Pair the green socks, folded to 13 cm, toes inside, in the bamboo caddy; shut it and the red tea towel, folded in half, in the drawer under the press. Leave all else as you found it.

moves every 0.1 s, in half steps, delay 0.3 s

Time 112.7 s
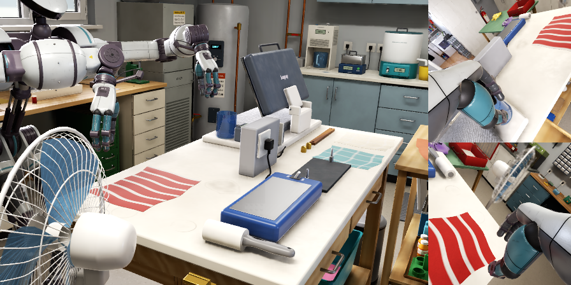C516 R424593575500600500496500400060t521517654i530598655m506598655e322542553 L493579711500600500446500584023t522464654i529421654m506420654e438549837

hold
hold
hold
hold
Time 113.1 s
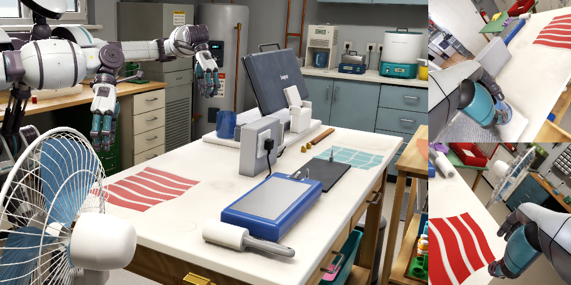C516 R424593575500600500496500400060t521517654i530598655m506598655e323542553 L493579711500600500446500584023t522464654i529421654m506420654e438549837

hold
Le499492504
hold
L501500496500502500500t500502500i500498500m500498500
R503504505500504500500e510492503 L500502476500506500500t500505500i500494500m500495500
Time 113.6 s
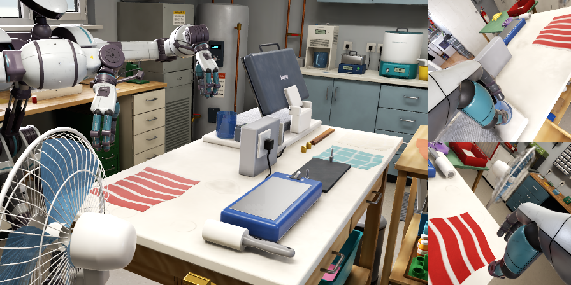C516 R424593575500600500496500400060t521517654i530598655m506598655e323542553 L493579711500600500446500584023t522464654i529421654m506420654e438549837

R509510509500506500500e514488504 L500500449500512500500t500508500i500491500m500492500
R514514512500508500500e523486508 L500502419500520500500t500510500i500489500m500490500
R516518515500510500500e531488511 L502504397500526500500t500511499i500489500m500489500
R519520519498514498500e536482514 L500506383500528500500t500511499i500490500m500489500
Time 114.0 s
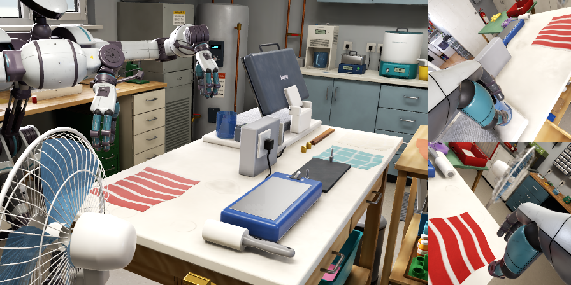C516 R424593576500600500495500400060t521517654i530598655m506598655e323541553 L493579709500600500447500585027t522466654i529419654m506418654e439548836

R521522521498516498500e540474516 L498508378500530500500t500508500
R522524526500516498500e544470519 L496512378498532500500e559510394
R522524528500516498500e543472523 L496516380498530500500e553512391
R524522528498518498500e547470523 L496518380498530500500e545516394
